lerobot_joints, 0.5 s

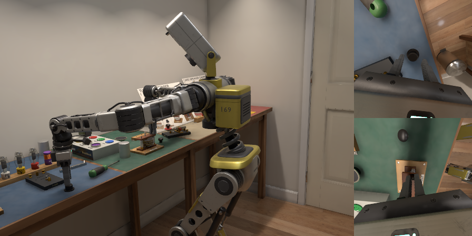R joints 80 15 -79 105 -98 100 169, 367 0 88, 0 0 -100, -99 -16 0, 9. L joints 73 85 -80 81 90 -83 41, 378 555 44, 0 -1 -100, -71 71 -1, 46. Torso joints 345. Base. Camera -539 1303 501, 49 -84 -21, -87 -50 -4
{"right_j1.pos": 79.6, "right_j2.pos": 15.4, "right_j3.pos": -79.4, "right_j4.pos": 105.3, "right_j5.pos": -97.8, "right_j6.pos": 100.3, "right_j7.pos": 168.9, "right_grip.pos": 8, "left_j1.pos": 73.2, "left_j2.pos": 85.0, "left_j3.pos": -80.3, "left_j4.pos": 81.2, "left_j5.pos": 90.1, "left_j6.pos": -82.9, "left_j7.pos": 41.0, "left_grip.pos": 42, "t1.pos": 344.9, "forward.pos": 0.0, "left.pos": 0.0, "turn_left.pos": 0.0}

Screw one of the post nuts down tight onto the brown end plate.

{"right_j1.pos": 79.6, "right_j2.pos": 15.4, "right_j3.pos": -79.5, "right_j4.pos": 105.3, "right_j5.pos": -97.7, "right_j6.pos": 100.2, "right_j7.pos": 167.0, "right_grip.pos": 22, "left_j1.pos": 73.2, "left_j2.pos": 85.0, "left_j3.pos": -80.3, "left_j4.pos": 81.2, "left_j5.pos": 90.1, "left_j6.pos": -82.9, "left_j7.pos": 40.9, "left_grip.pos": 42, "t1.pos": 344.9, "forward.pos": 0.0, "left.pos": 0.0, "turn_left.pos": 0.0}
